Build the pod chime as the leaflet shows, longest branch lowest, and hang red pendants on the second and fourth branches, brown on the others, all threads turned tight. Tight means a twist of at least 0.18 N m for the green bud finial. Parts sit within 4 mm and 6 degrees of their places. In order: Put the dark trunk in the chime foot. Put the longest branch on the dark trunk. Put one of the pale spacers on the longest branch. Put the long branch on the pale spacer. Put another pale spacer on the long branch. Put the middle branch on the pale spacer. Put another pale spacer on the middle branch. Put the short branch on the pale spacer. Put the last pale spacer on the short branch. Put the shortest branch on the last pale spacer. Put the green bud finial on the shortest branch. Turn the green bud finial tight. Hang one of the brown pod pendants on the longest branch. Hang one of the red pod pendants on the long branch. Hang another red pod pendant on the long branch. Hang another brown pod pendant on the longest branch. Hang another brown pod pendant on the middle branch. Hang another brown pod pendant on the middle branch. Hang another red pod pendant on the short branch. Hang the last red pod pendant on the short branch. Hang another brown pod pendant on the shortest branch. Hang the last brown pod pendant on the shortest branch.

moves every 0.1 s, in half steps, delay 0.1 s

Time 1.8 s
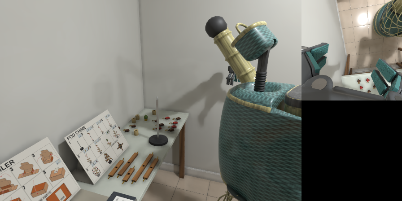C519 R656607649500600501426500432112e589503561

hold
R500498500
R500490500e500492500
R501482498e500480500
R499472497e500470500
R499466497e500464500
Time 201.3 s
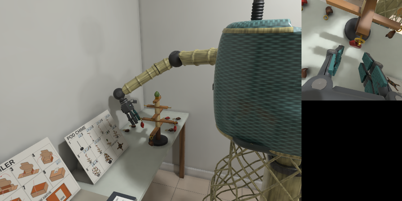C519 R465660614548586485467502406050e543554633

R509502528522534490500
R515508534526542487500
R520508537529548486497
R524508539531550486500
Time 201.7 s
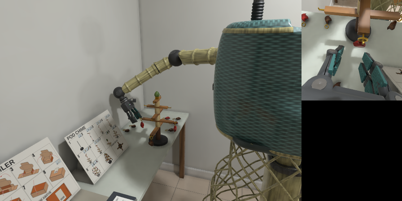C519 R467660620551585486444520420050e544553633

R525510540534550485500
R524512539534550485500
R525514540531552486500
R528514539531552486500
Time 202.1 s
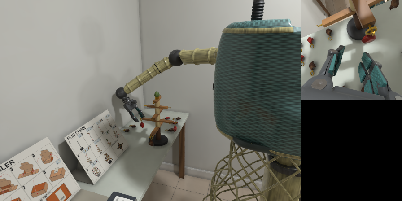C519 R472663629554583486423543454047e545553634

R531514539532550484500
R531514539532548484500
R532514537532550484500
R533514535532550484500
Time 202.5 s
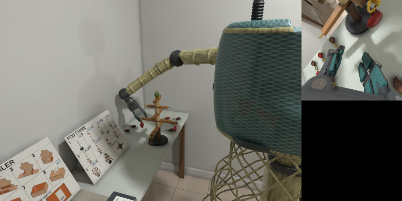C519 R479666637558580484419558496047e546555635

R536516534532550484500
R539518532532548481500
R541516528532548481500
R543516525531548479500
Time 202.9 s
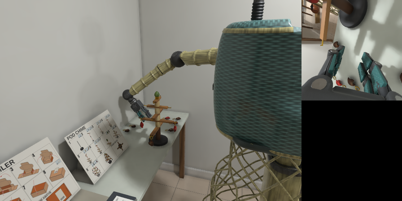C519 R487670645561576480434564539047e549557636

R544516523532548477500
R547518518530548476500
R550518513531546474500
R553518508532546472500
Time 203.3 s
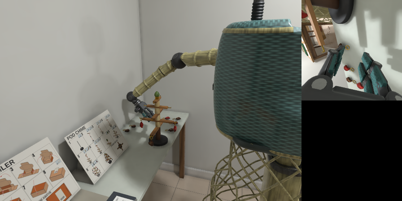C519 R497673649566571474465559573048e551560637

R554518503531544470500
R554518499530542469500
R555518493531540467500e501514498
R557516489533538463500
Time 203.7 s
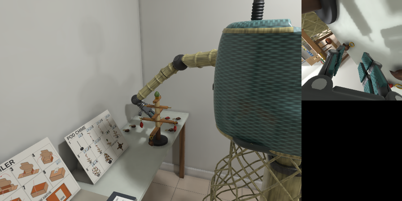C519 R509678650571562467503543590048e553563638

R557516485533536463500
R554516483533532463500
R549514482532528465500
R537512484525522473500
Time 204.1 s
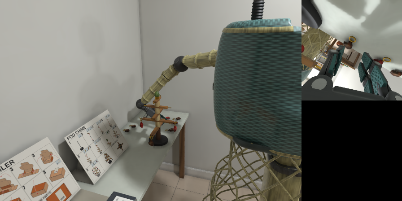C519 R521681647577551462535515592048e554566638

R528508488518514480500
R513502494509506489500
R504500498502502497500
hold
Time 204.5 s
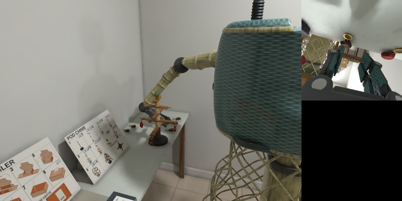C519 R525683645580545460545500589048e554567637

hold
R511504476500498500500
R522510457500496500500
R527518453500496500500
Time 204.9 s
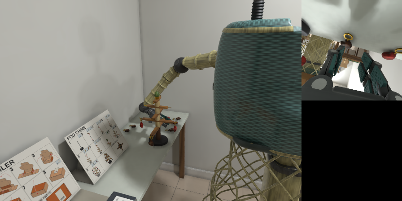C519 R527684642580545461544500590048e555566638

R525522461500496500500
R522524474
R516522484
R509512492
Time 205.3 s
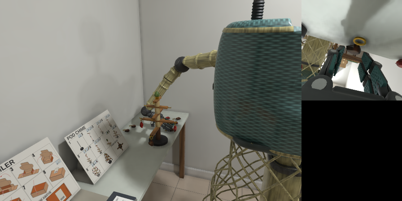C519 R532689635581545463542500591048e556567639

hold
hold
R498498499500500500489
R500500500
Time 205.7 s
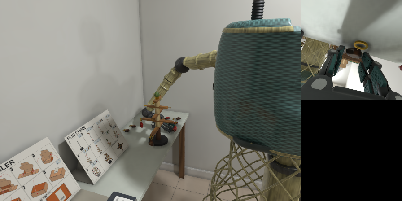C519 R533690635581545463542500591047e556567639

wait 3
R501500498500500500497
hold
hold
R505480515
R512464532499500502500
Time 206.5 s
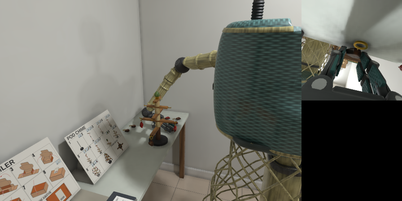C519 R533689635581545463542500591038e556566639

R517468547494494510500
R520484549484488521500
R519494550475482532500
R516498548470480540500
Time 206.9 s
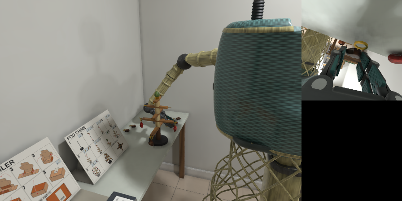C519 R537684645578551463536512593038e565560645

R510498543467478545500
R505498531468476548500
R500496521469474549500
R495494513471474550500
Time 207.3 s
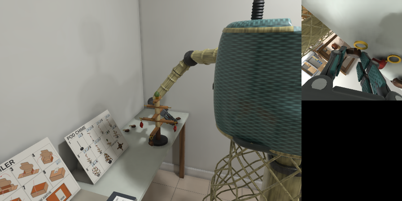C519 R539684653565566462510542590038e579555653

R489494507471476550500
R486492504473476551500
R485492498474474552500
R482492494476474553500
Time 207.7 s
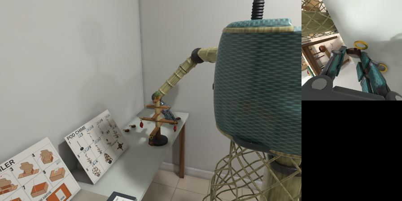C519 R536683655545578457474557578038e594553658

R481492489478474554500
R479490488480474555500
R477490484482474554500
R477490480484474555500
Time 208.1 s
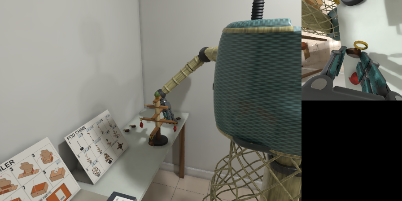C519 R532681653522585451437550560038e609553660

R474490478486474556500
R472492477486476556500
R473494475487478555500
R476496477491480552500
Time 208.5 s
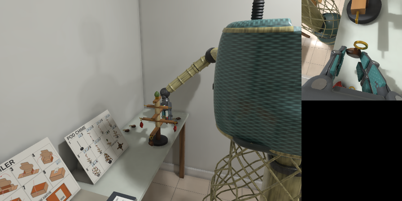C519 R526680648497583444412524540038e620556661

R481498480494484543500
R487500486495490529500
R492500491496494514500
hold
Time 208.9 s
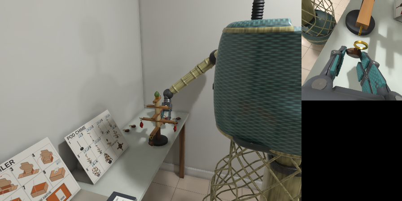C519 R523679645482578440405501530038e625559660

hold
hold
R501498482501502503500
R501498466501504503500
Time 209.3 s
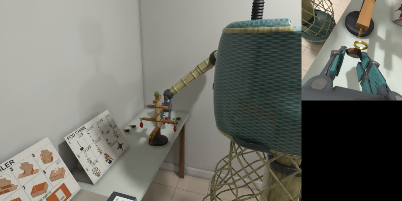C519 R522679645481577439404500529038e625559660

R499500465
R494502474
R493508480
R495512485
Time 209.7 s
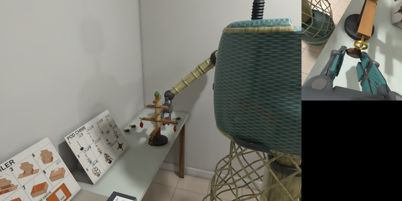C519 R522680638480577440405499531038e626559660

hold
hold
hold
hold
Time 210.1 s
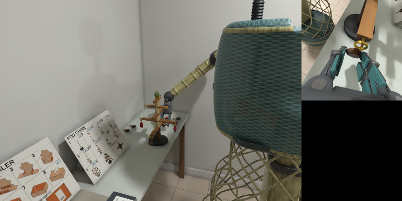C519 R521681637480577440405499531038e625560660

R498500499
R497502498
hold
R499500497501500498512
hold
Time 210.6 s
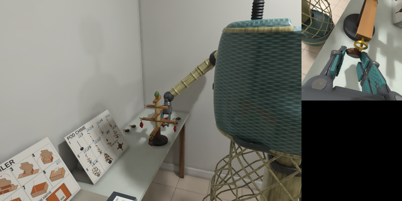C519 R521682637480577440405499531038e624560660

hold
hold
hold
hold
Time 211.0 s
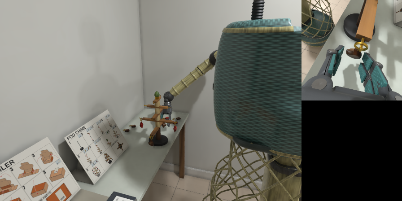C519 R521682637480578440405500531051e624560660

hold
hold
hold
R505476515
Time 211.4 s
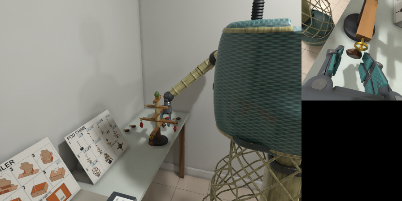C519 R521682637480578440405500531051e624560660

R510458531
R511460537501502494500
R514478531505506484500
R514494536507514472500
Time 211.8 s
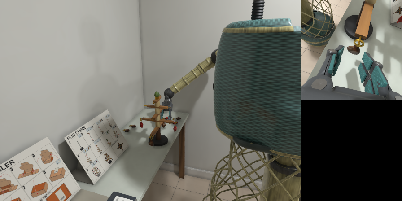C519 R523675643482579441405502532051e627556661

R515500541511520460500
R520504546514522452500
R523506548518524448497
R522508550521526448500
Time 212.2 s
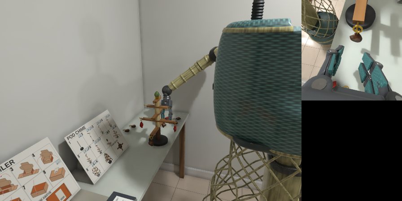C519 R527675652498586449416526547050e620552661

R522506550525528450500
R522508550526528451500
R522508550528528452500
R522508550530528453500
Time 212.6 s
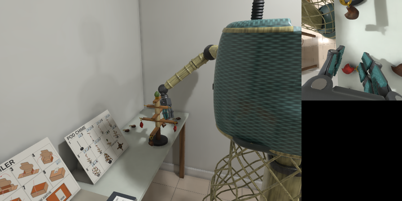C519 R532677663521590463441542568048e608548661

R523506548533528455500
R523506548537526457500
R523506548537526459500
R526504547541526461500
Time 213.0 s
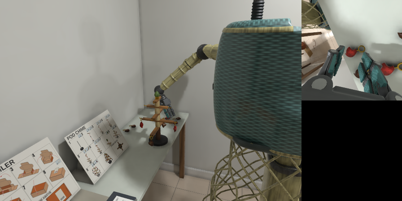C519 R537678674544587477470538588048e595547658

R528504548543524462500
R527502546542520464500
R525502540540518467500
R521500531533514475500
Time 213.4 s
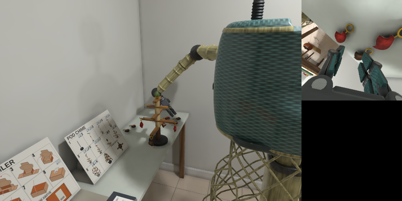C519 R543679684563577492494515599048e583549655

R515500522523510483500
R507500511514504492500
R502500501505500496500
R499498497501500498500
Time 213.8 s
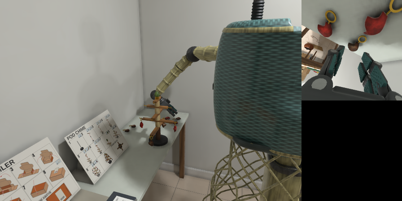C519 R545679689570571499501500600048e578550653

hold
R503500499
R523512500500502500500
R543524497500504500500
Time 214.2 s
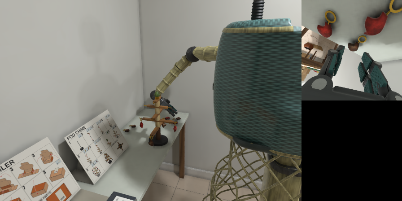C519 R546679688571571499501500600048e579551653

R546534496500504500500
R536536498500504500500
R522534499
R511528497
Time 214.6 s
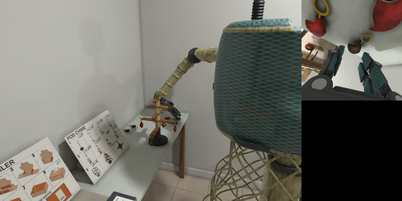C519 R555687688571571497505500600048e582555654

R504516498
hold
hold
R499498497502500501486
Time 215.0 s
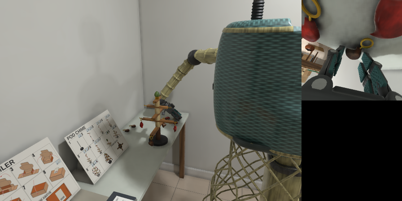C519 R555690688571571497505500600048e582556654

R501500498
R501500498500500500500
hold
hold
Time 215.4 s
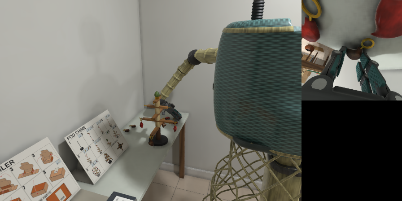C519 R555690688570571497505500600036e582556654

hold
R500474500
R500448496
R503440483506504501500
R509444464512510500500
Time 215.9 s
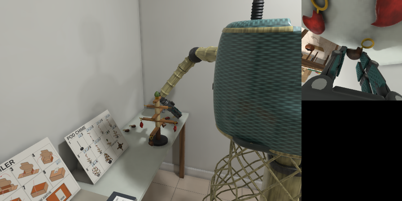C519 R556682687570571497506498600036e586549656

R514438436521516500500
R517430415527522502500
R520426401530524504500
R522426395530524504500e557436510
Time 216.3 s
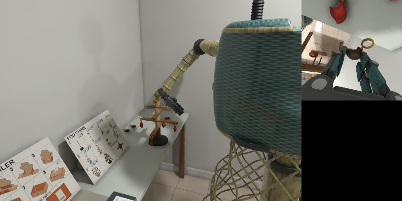C519 R559668671568573501519480596036e596534659

R517428390533524503500e552448507
R516432389533524503500e536452502
R514436388533524503500e523456500
R511438384534524506500
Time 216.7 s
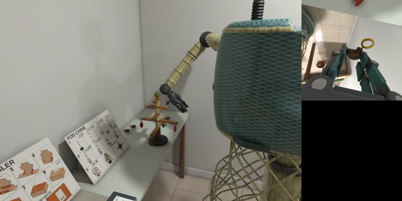C519 R563654647566575509536459584036e605523660

R508442382535524507500
R502444381535522507500
R496450380537522508500
R487454379539522509500e426474480
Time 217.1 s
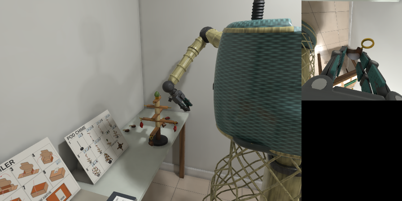C519 R564642622563575519551442563036e600515658

R478460379541522510500e402478474
R471466379540522511500e380482461
R458474381540522514500e360484447
R445484383542522515500e344494431
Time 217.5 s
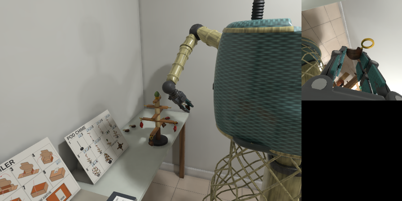C519 R557635597559574532565432535036e576511649

R431494391541520517500e340504417
R424504400538518518500e345512404
R409514413537516519500e356516398
R400524421537514519500e366528392
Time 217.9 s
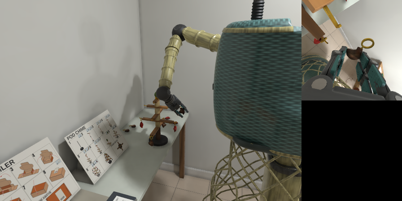C519 R541635576555569546577436505036e543512630

R393532434535514520500
R387538444532512521500
R384542456529510521500
R383544463527508520500e428542412
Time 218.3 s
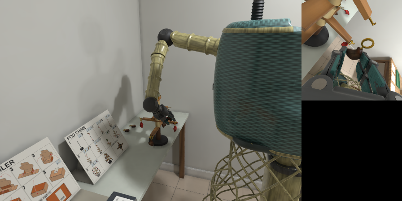C519 R518642564550564558585449483036e520518607

R386546473524508518500e441546422
R392546479520506518500
R415538488516504516500
R440528493512502511500
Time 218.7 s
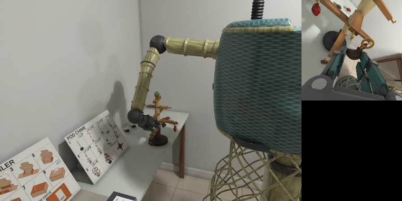C519 R496651559546560565589463471036e509527591

R467514497
R488506500501500503500
hold
hold
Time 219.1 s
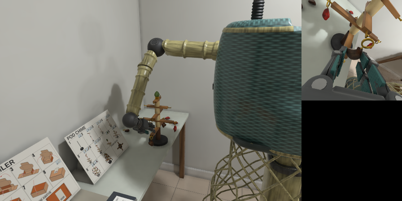C519 R491653559545560566589467470036e508529589

R507502516
R513506533
R514506536
R512506528
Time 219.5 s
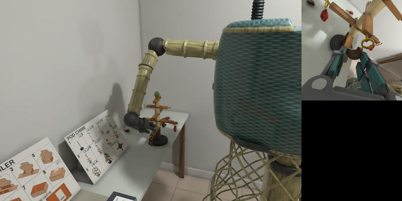C519 R493654564545560566589467470036e509529592

R508508518
R505510512
R501508505
hold
